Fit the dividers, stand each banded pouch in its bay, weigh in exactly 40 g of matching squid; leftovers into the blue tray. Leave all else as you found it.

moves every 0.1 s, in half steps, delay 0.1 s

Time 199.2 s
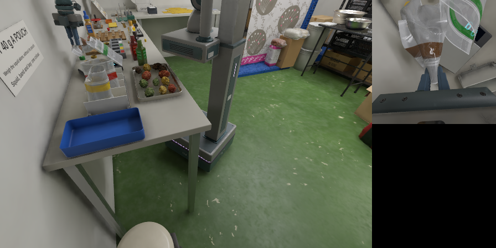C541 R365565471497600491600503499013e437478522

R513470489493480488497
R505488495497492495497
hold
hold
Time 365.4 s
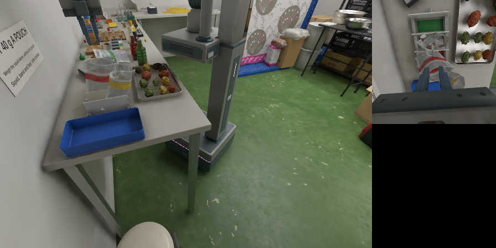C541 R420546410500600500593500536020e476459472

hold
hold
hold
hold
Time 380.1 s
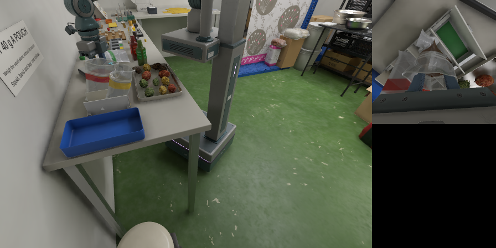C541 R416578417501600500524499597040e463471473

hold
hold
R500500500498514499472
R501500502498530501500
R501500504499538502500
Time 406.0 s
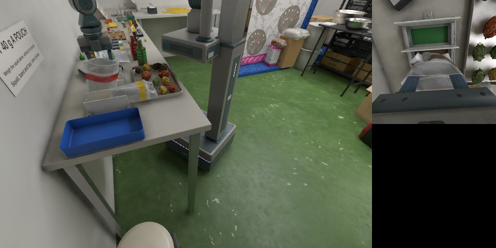C541 R417576420500600500593500536063e471468468

hold
hold
hold
hold
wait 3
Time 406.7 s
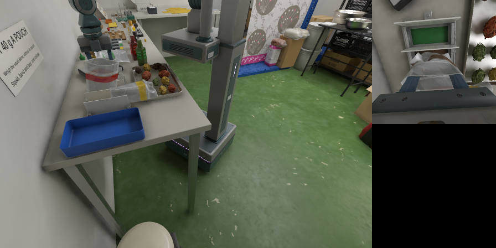C541 R417576420500600500593500536063e471468468

hold
hold
hold
R500500500
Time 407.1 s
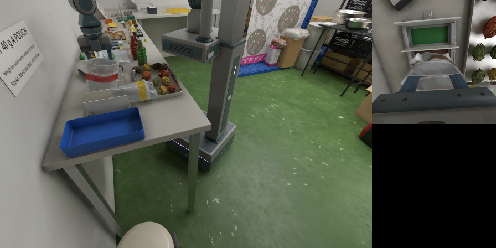C541 R417576420500600500593500536063e471468468

R498510499
R498518499500500500490
R498516499500500500490
R500506500500500500490
R502500501500500500490
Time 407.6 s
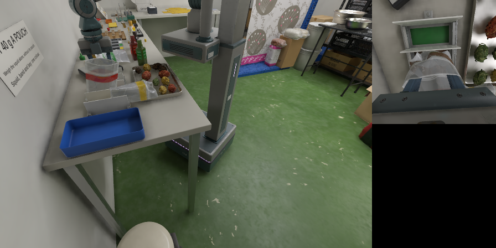C541 R416579420500600500593500536053e470469468

R502500501500500500496
R500500500
hold
hold
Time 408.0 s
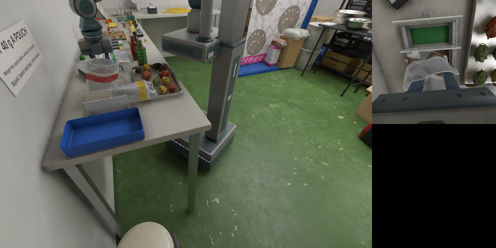C541 R416579420500600500593500536039e470469468

hold
hold
hold
hold
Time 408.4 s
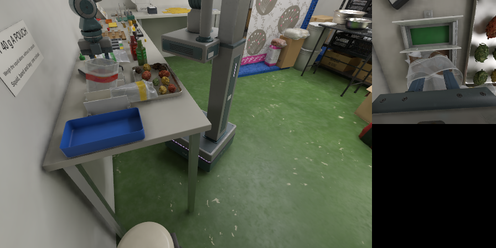C541 R416579420500600500593500536039e470469468

hold
hold
hold
hold
hold
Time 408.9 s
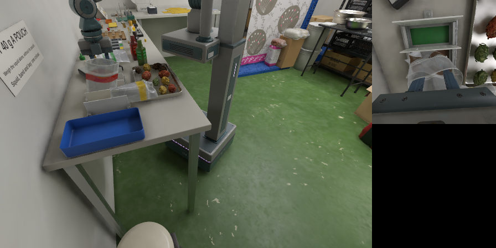C541 R416579420500600500593500536039e470469468

hold
hold
hold
hold
hold
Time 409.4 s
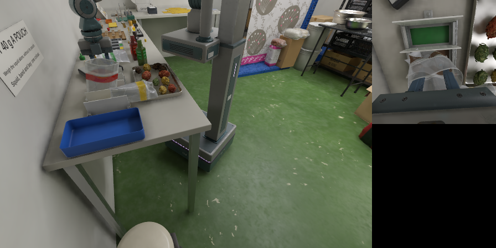C541 R416579420500600500593500536039e470469468

hold
hold
hold
hold
hold
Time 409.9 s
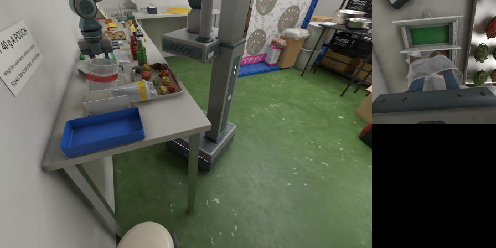C541 R416579420500600500593500536039e470469468

hold
hold
hold
hold
hold
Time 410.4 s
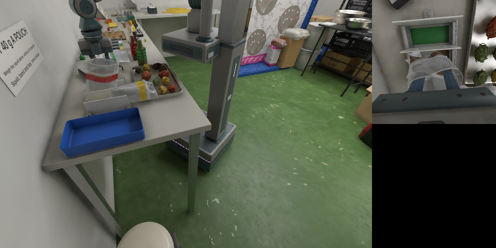C541 R416579420500600500593500536039e470469468

hold
hold
hold
hold
hold
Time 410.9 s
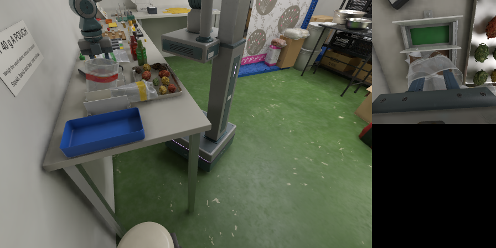C541 R416579420500600500593500536039e470469468

hold
hold
hold
hold
hold
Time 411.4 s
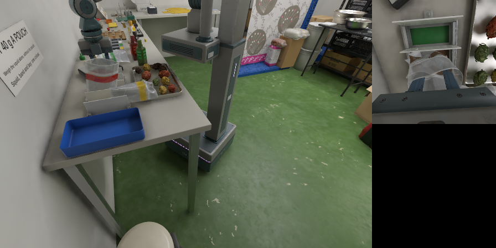C541 R416579420500600500593500536039e470469468

hold
hold
hold
hold
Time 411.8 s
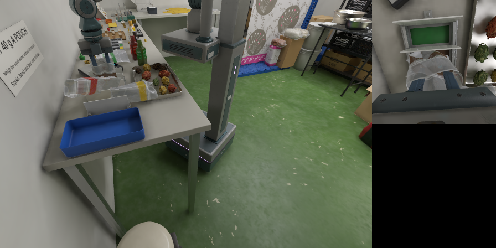C541 R416579420500600500593500536039e470469468

hold
hold
hold
hold
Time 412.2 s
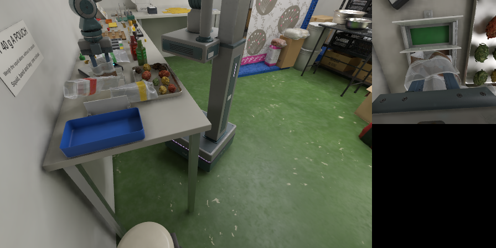C541 R416579420500600500593500536039e470469468

hold
hold
hold
hold
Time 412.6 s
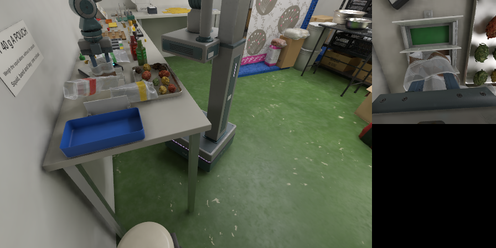C541 R416579420500600500593500536039e470469468

hold
hold
hold
hold
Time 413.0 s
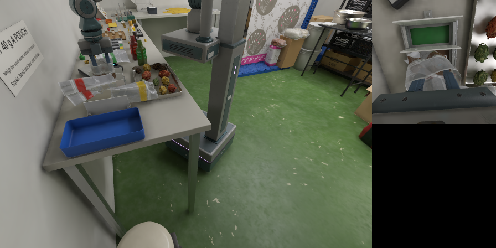C541 R416579420500600500593500536039e470469468

hold
hold
hold
hold
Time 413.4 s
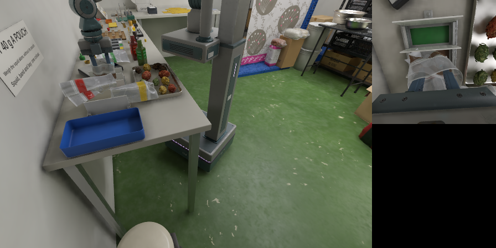C541 R416579420500600500593500536039e470469468

hold
hold
hold
hold
hold
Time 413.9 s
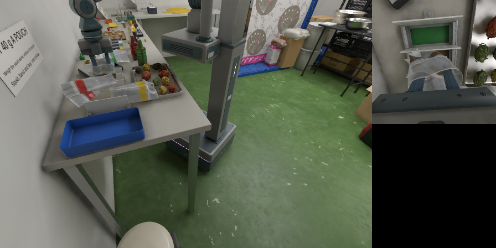C541 R416579420500600500593500536039e470469468

hold
hold
hold
hold
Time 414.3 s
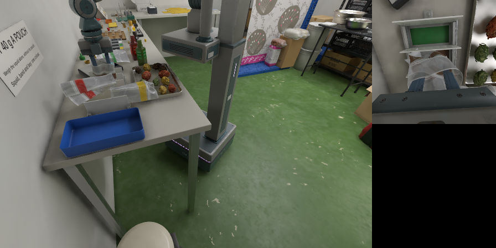C541 R416579420500600500593500536039e470469468

hold
hold
hold
hold
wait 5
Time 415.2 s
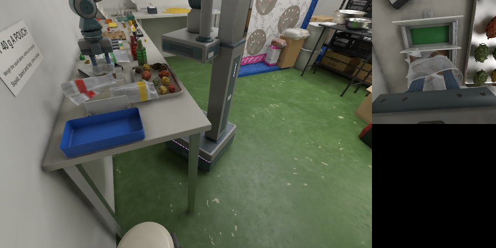C541 R416579420500600500593500536039e470469468

hold
hold
hold
hold
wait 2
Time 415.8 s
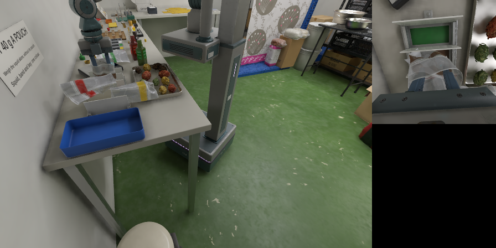C541 R416579420500600500593500536039e470469468

hold
hold
hold
hold
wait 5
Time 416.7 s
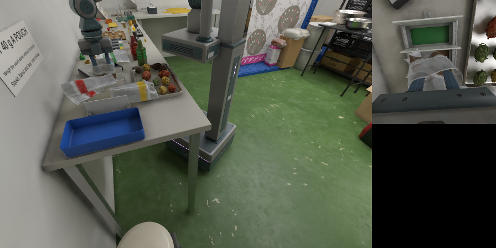C541 R416579420500600500593500536039e470469468

hold
hold
hold
hold
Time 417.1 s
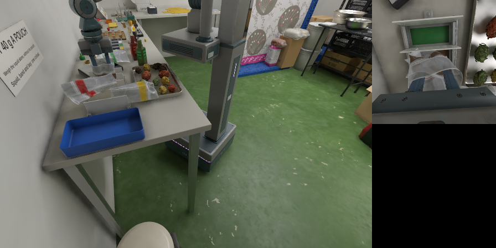C541 R416579420500600500593500536039e470469468

hold
hold
hold
hold
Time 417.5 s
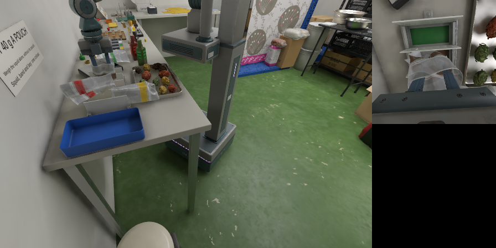C541 R416579420500600500593500536039e470469468

hold
hold
hold
hold
hold
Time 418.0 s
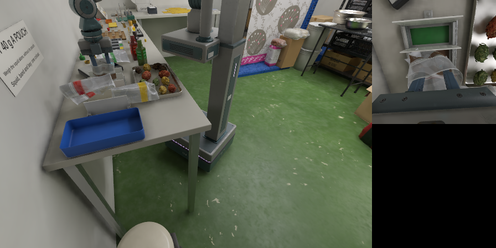C541 R416579420500600500593500536039e470469468

hold
hold
hold
hold
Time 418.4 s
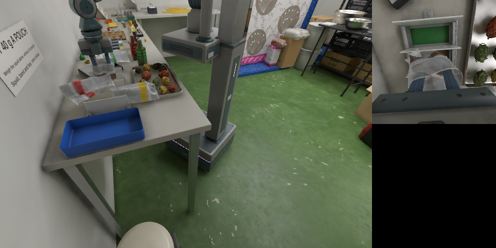C541 R416579420500600500593500536039e470469468

hold
hold
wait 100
R500500500500500500524
hold
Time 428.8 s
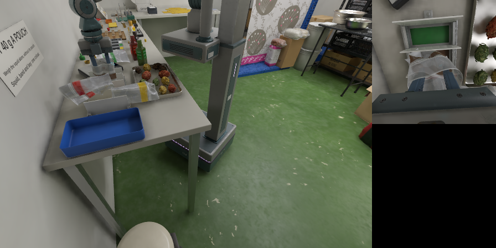C541 R416579420500600500593500536039e470469468

hold
hold
R501498502
R507496504
